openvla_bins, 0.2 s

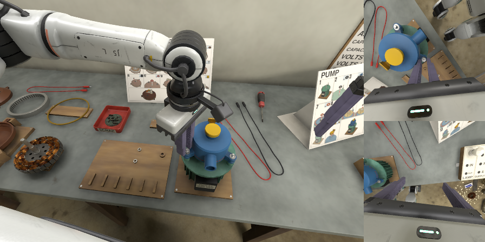R 374 38 348, 0 67 74, 93 28 -25, 128. L 7 72 448, 0 67 74, -61 59 -53, 18. Base. Head 15 48. Camera 562, 0 -67 -74

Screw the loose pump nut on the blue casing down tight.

128 128 128 128 128 128 255 128 128 128 128 127 127 54 128 128 128 128 128
